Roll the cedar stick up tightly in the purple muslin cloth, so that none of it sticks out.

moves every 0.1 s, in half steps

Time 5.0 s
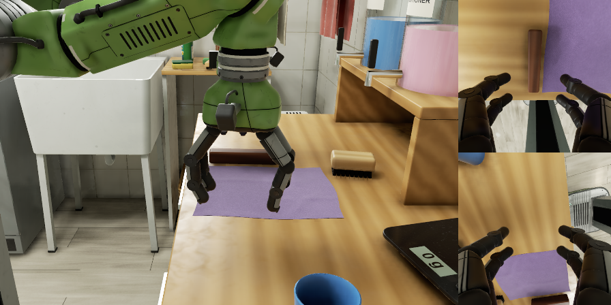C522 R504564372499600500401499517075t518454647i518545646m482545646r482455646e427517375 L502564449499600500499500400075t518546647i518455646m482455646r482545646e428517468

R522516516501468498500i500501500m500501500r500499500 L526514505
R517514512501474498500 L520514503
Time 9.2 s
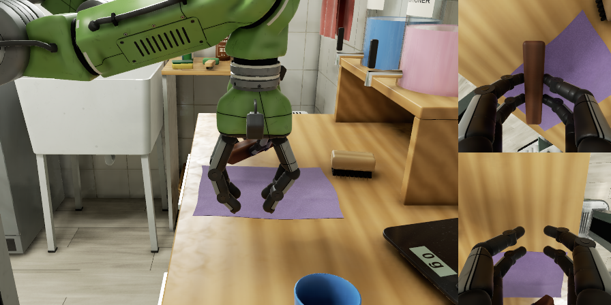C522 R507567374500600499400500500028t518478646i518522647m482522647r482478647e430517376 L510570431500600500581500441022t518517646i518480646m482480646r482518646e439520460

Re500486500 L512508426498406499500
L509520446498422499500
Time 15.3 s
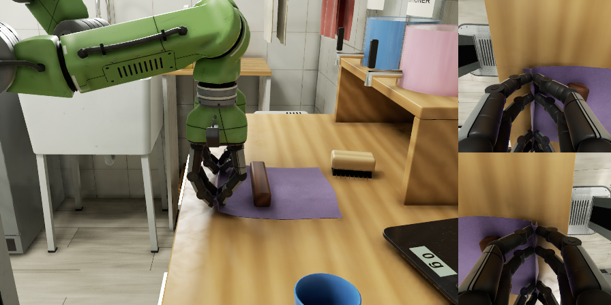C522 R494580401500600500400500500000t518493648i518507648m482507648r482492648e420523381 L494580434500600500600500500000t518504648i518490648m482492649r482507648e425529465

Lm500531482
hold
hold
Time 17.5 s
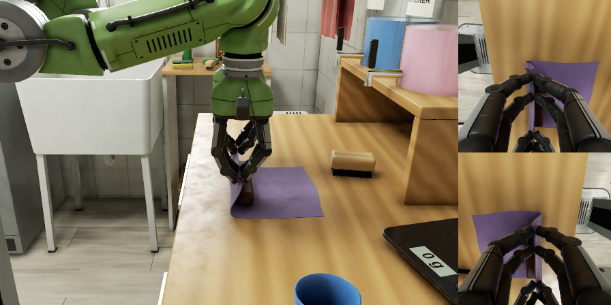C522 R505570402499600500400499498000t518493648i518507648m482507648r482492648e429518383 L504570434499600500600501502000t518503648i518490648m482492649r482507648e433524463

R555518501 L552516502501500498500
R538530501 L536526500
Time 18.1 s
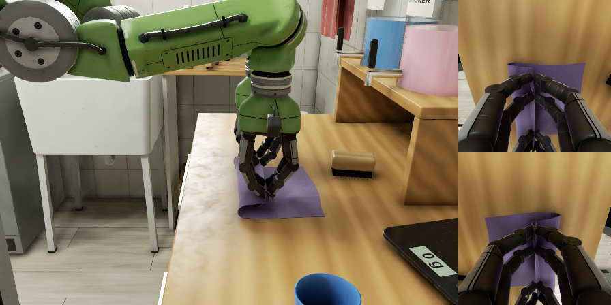C522 R514576402500600500400500498000t518493648i518507648m482507648r482492648e439518385 L513576434500600500600500502000t518504648i518490648m482492649r482507648e441523461

R506504500t500486499i500513499m500514499r500487499 L504504501t500517499i500490499m500487498r500513498
R509502499t501485500i500516500m500516499r500485500 L508500501t500518500i500486500m500485499r500516499
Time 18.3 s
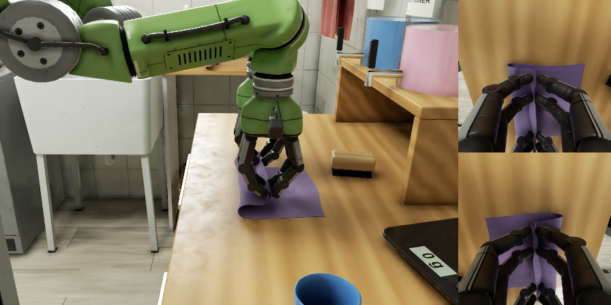C522 R515576402500600500400500498011t518485646i518512646m482512646r482487646e440518385 L514576434500600500600500502011t518514646i518487646m482488646r482512646e441523461

R511498500t501487501i500515501m500516501r500485501 L511498500t500514501m500485501r500516501
R512498502t500496500i500507500m500512500r500494500 L511498500t500505500i500494500m500490500r500507500
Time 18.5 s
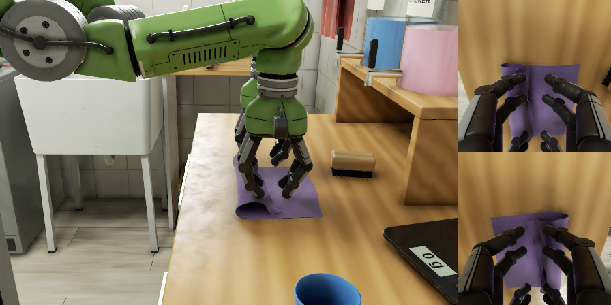C522 R517576402500600500400500498028t519477647i518522647m482521646r482478646e441517385 L515576434500600500600500502028t518523647i518478647m482479646r482522647e443523461

R516498502i500502500 L517498500
R523500500m500503500 L523500500t500499500m500497500r500499500
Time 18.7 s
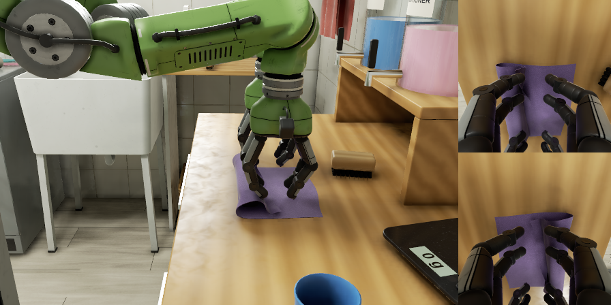C522 R519576402500600500400500498029t518478646i518523646m482526646r482478646e443517385 L518576434500600500600500502029t518523646i518478646m482475646r482523646e444522460

R532500501m500499500 L533500502m500501500
R536502500m500496500 L540502502m500503500
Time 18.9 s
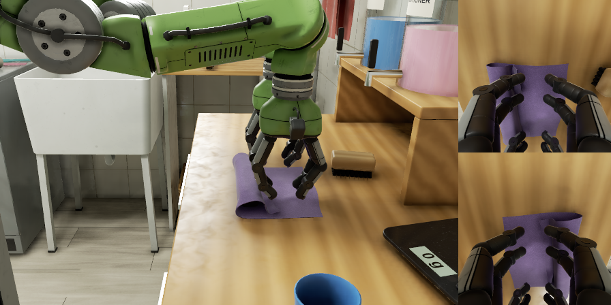C522 R523577402500600500400500498029t518478646i518522647m482525646r482478646e446515386 L522576435500600500600500502028t518522647i518478646m482476646r482522646e448520460

R542506500 L546506502
R544510501 L547510500
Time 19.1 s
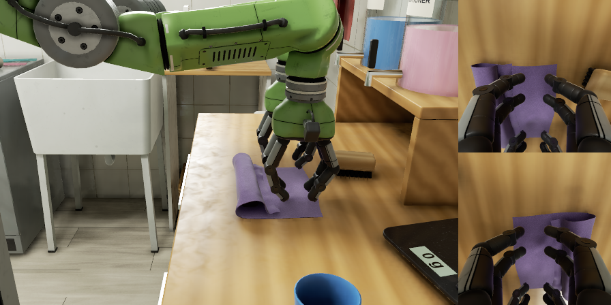C522 R528578402499600500400499498029t518478646i518522647m482523646r482478646e451514387 L527578435499600500600501502028t518522647i518478646m482478646r482522646e453518459

R536512500 L536512500
R523510502 L523512500
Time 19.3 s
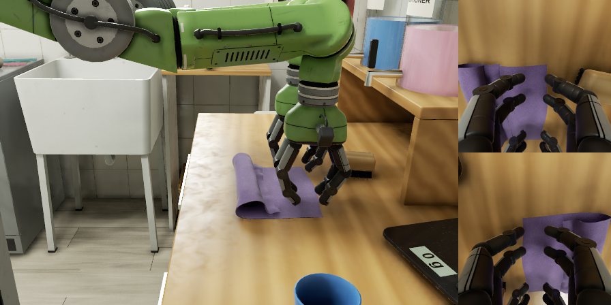C522 R532579402499600500400499498029t518478646i518522647m482522646r482478646e455512387 L531580435499600500600501502028t518522647i518478646m482478646r482522646e457515458

R508504501 L510506502
hold
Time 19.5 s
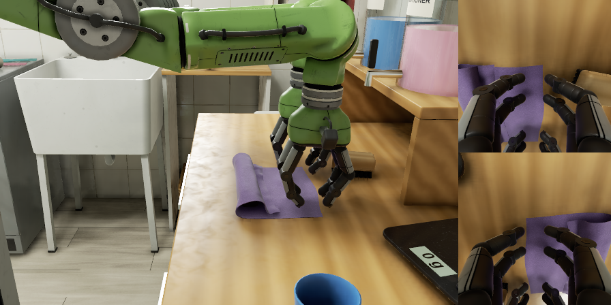C522 R533580402499600500400499498029t518478646i518522647m482522646r482478646e457511387 L532580435499600500600501502028t518522647i518478646m482478646r482522646e458514458

hold
hold
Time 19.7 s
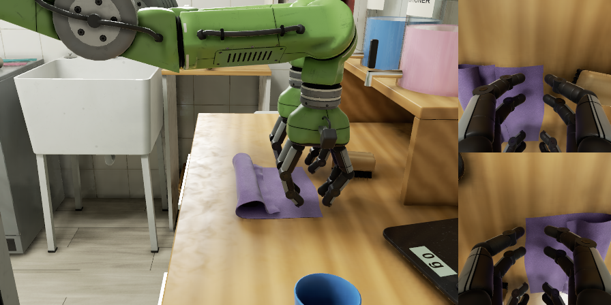C522 R532580402500600500400500498029t518478646i518522647m482522646r482478646e457511387 L532580435500600500600500502028t518522647i518478646m482478646r482522646e458514458

R494508500 L496506501
R492516499 L494514500
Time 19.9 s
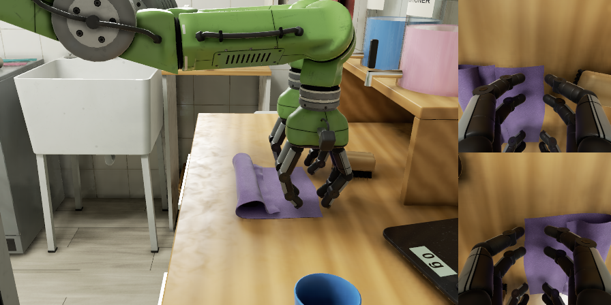C522 R532581402500600500400500498029t518478646i518522647m482522646r482478646e456512387 L532581435500600500600500502028t518522647i518478646m482478646r482522646e458514458

R494514500 L494514498
R496508499 L496510499
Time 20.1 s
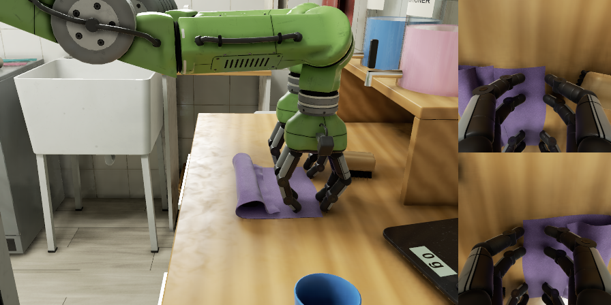C522 R532582402500600500400500498029t518478646i518522646m482522646r482478646e456512387 L532582434500600500600500502028t518522647i518478646m482478646r482522646e458515458

R496506501
Rt500502500i500497500m500498500r500502500 L495504502t500497500i500502500m500502500r500498500
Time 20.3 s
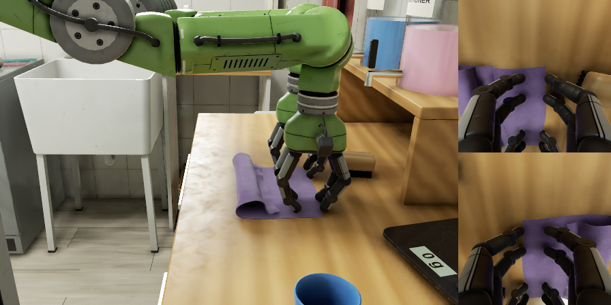C522 R532582402500600500400500498028t518478646i518522646m482522646r482478646e456512387 L531582434500600500600500502027t518522647i518478646m482478646r482522646e458515458

R494504500t500505500i500496500m500496500r500504500 L495506502t500495500i500504500m500504500r500495500
R492504499i500496500 L493504502t500495500
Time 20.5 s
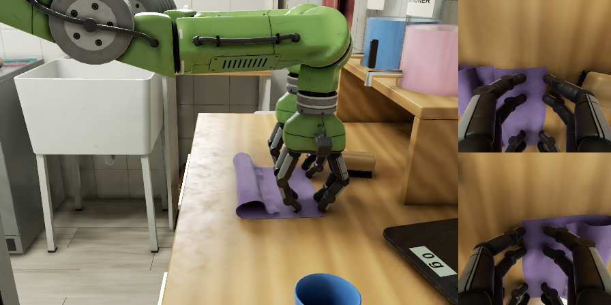C522 R531582402500600500400500498023t518481646i518520646m482520646r482480646e456513387 L531582435500600500600500502022t518518647i518480646m482480646r482520646e458515458

R492504499t500505500i500496500m500496500r500504500 L491504501t500495500i500503501m500503501
R491504501t500505501i500496501m500496501r500504501 L489504500t500495500i500503501m500504501r500495500
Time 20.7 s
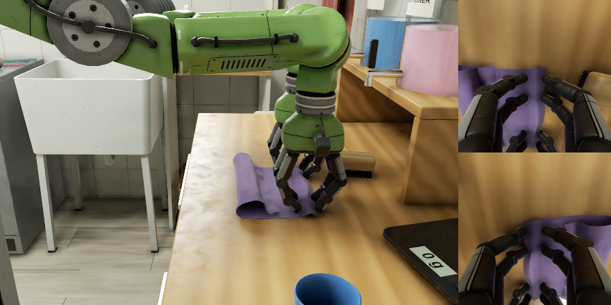C522 R531582402500600500400500498018t518484646i518518646m482518646r482482646e455513387 L531582434500600500600500502017t518516647i518482646m482483646r482517646e457516458

R489504500 L489504500t500495500i500504500
R489504500t500505500i500496501m500496501r500504501 L489504500t500495500i500504500m500504500r500495500
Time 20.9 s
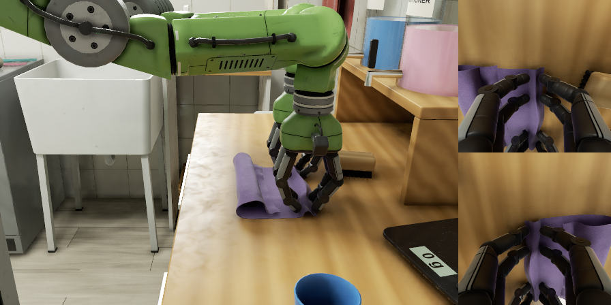C522 R530582402501600500400501498013t518486647i518515647m482515647r482484647e454513387 L530582434500600500600500502011t518512647i518485646m482486646r482515646e456516458

R490506498t500506499i500495500m500495500r500505500 L489506500t500495500i500504500m500504500r500495500
R490506498t500507499i500495500m500495500r500505500 L489504500t500495500i500503501m500504501r500495500
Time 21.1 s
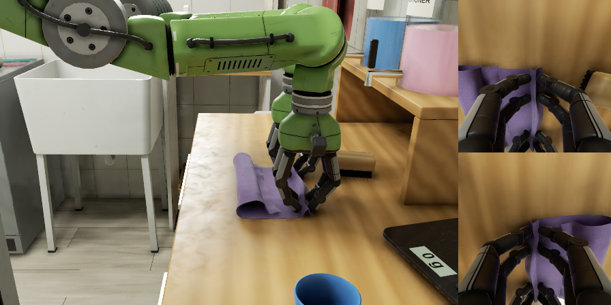C522 R529582402501600500400501498006t518490647i518512647m482513647r482487647e454514387 L529582434500600500600500502006t518510647i518488646m482488646r482512646e456517458

R489506500t500505500i500495500m500495500r500505500 L489504502t500495500i500503501m500504501r500495500
R489506500t500505500i500495500m500495500r500505500 L491504501t500495500i500504500m500504500r500495500
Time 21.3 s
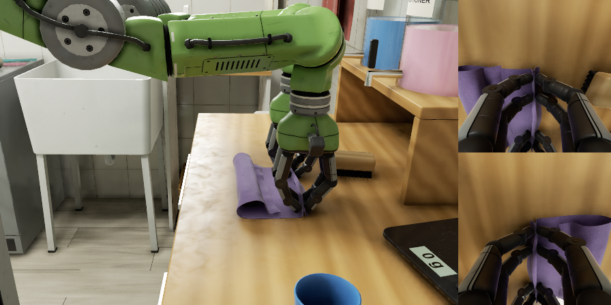C522 R529582402501600500400501498000t518493647i518509646m482510647r482490647e453514387 L528582434500600500600500502000t518507647i518490646m482491646r482509647e455517458

R490506498t500505500i500495500m500495500r500505500 L491506501t500495500i500504500m500504500r500495500
R490504498t500506500i500495500m500495500r500505500 L491502501t500495500i500504500m500504500r500495500
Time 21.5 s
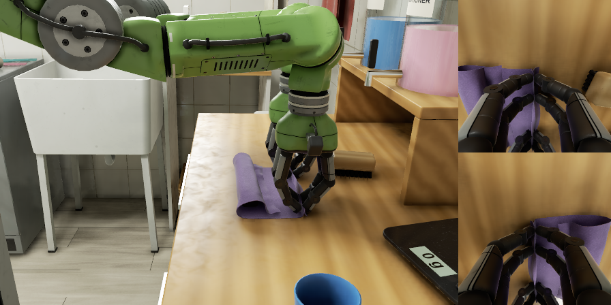C522 R528582402501600500400501498000t518494648i518509647m482508647r482491647e452514387 L528582434501600500600499502000t518506647i518490647m482492647r482508647e454517458

R487490500t500501500i500494500m500494500r500506500 L487490502t500494500i500505500m500505500r500494500
R485478501i500498499m500493499r500506499 L485478501t500499499i500506499m500506499r500493499
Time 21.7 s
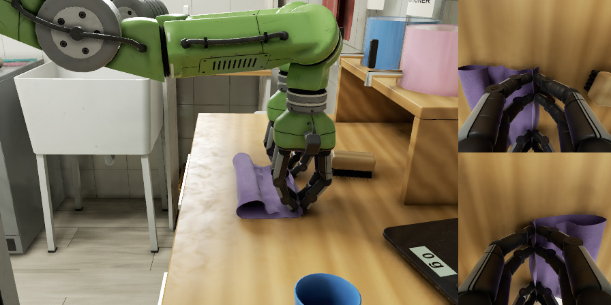C522 R527581402500600500400500498000t518493648i518509648m482508648r482492648e451515387 L527581434500600500600500502000t518505648i518490648m482492648r482507648e453518459

R489480500t500501498m500492499r500508499 L491478501i500502499m500507499r500493499
Rt500509497i500491496m500491496r500509496 Lt500493497i500507497m500507497r500492497
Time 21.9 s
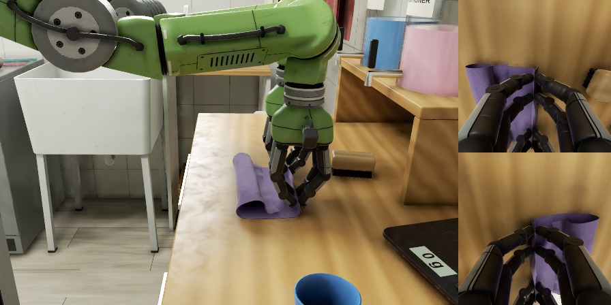C522 R526579402500600500400500498000t518493648i518509647m482507649r482492649e450515386 L526579434500600500600500502000t518506648i518491648m482492649r482507649e452518459

Rt500515493i500481491m500482490r500518490 Lt500485494i500516493m500517492r500483491
Rt500520490i500473486m500473484r500526484 Lt500480490i500524487m500525485r500474484
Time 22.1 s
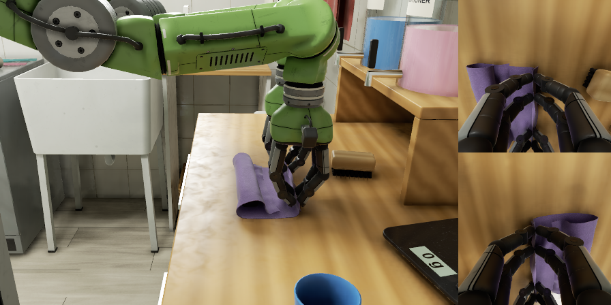C522 R526579402500600500400500498000t518494648i518509648m482507648r482492648e450515386 L526579434500600500600500502000t518505648i518490648m482492648r482507648e453518459

R500498500t500521489i500471484m500472483r500528483 Lt500478488i500528484m500528483r500472482
Li500528485r500472483
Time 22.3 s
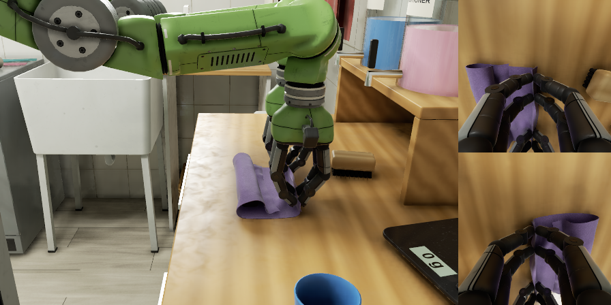C522 R527579402500600500400500498000t518494648i518509647m482507648r482492648e450515386 L526579434500600500600500502000t518504648i518490647m482492647r482507648e453518459

Rr500528484 L496498501
L496500501500500500500
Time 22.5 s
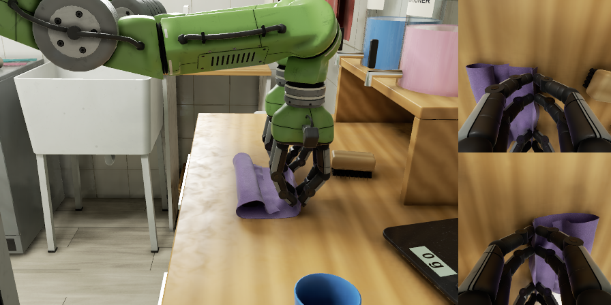C522 R526579402500600500400500498000t518494648i518509647m482507648r482492648e450515386 L526579434500600500600500502000t518504648i518490647m482493647r482507648e452518459

L497498501m500527485
hold
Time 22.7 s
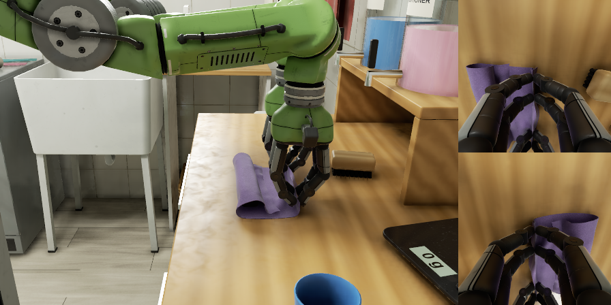C522 R526579402500600500400500498000t518494648i518509647m482507648r482492648e450515386 L526579434500600500600500502000t518504648i518490647m482493647r482507648e452518459

hold
hold
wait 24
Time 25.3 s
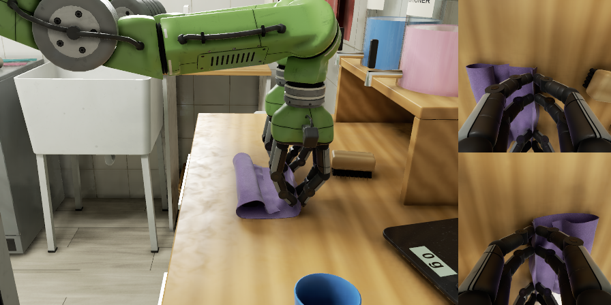C522 R526579402500600500400500498000t518494648i518509647m482507648r482492648e450515386 L526579434500600500600500502000t518504648i518490647m482493647r482507648e452518459

R479476499 L478478501
R458456500 L457458501
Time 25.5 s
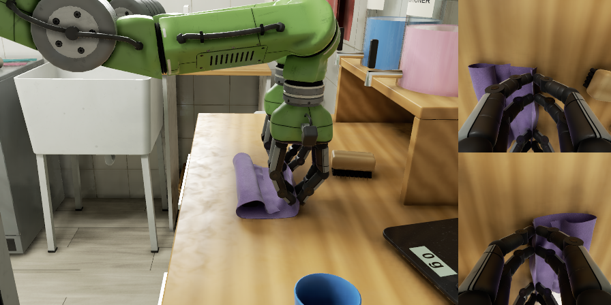C522 R525577402500600500400500498000t518494648i518509647m482507648r482492648e449515386 L525578434500600500600500502000t518504648i518490647m482493647r482507648e451519459

R439456499 L436458500
R428468499 L425468501
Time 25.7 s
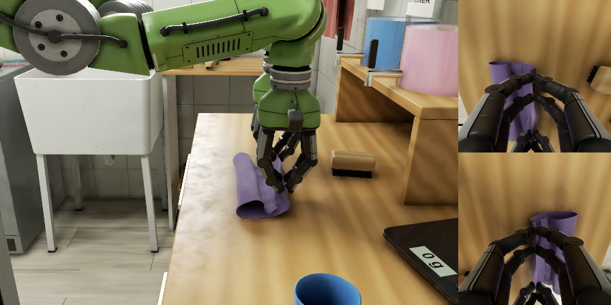C522 R519572402501600501400501498000t518494648i518509647m482507648r482492648e443516385 L519573434501600500600499502000t518504648i518490647m482493647r482507648e445521460

R424480498 L423480500
R429492497 L426490499
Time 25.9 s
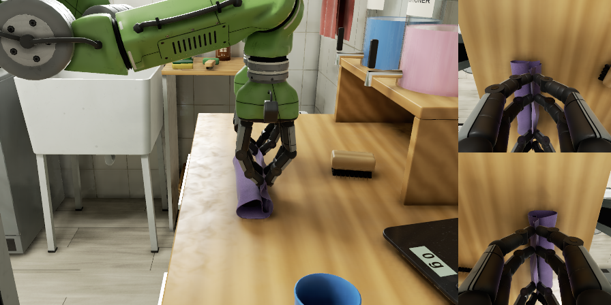C522 R511570402501600501400501498000t518494648i518509647m482507648r482492648e436517384 L510570434501600500600499502000t518504648i518490647m482493647r482507648e439523461

R437504498 L432504499
R442514500 L441514500
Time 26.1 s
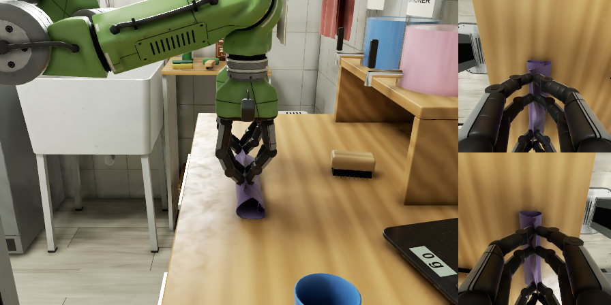C522 R504570401501600500400501498000t518494648i518509647m482507648r482492648e429519383 L503570434501600500600499502000t518504648i518490647m482493647r482507648e433525463

R453520500 L452522502
R466524500 L465524502
